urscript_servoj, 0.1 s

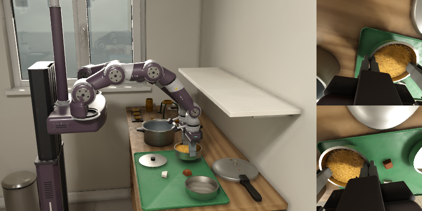R joints 1 61 14 68 0 37 -4, 562 -201 936, 2 0 -100, 4 -100 0, 7. L joints -27 76 4 47 0 52 28, 560 -66 936, 2 -1 -100, 1 -100 1, 8. Torso joints 842. Base. Camera 174 -1520 1601, 16 94 -29, 99 -16 0
servoj([0.0238, 1.0563, 0.2373, 1.1828, 0.0016, 0.6463, -0.0635]) # right
rq_move(235) # right
servoj([-0.4737, 1.3273, 0.0677, 0.8232, -0.0019, 0.8996, 0.4828]) # left
rq_move(232) # left
set_torso([0.842])
set_base([0.000, 0.000, 0.0000])

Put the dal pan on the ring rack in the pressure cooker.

servoj([0.0254, 1.0508, 0.2367, 1.1859, -0.0056, 0.6487, -0.0481]) # right
rq_move(255) # right
servoj([-0.4734, 1.3221, 0.0672, 0.8265, -0.0091, 0.9069, 0.4997]) # left
rq_move(255) # left
set_base([0.000, 0.000, 0.0002])
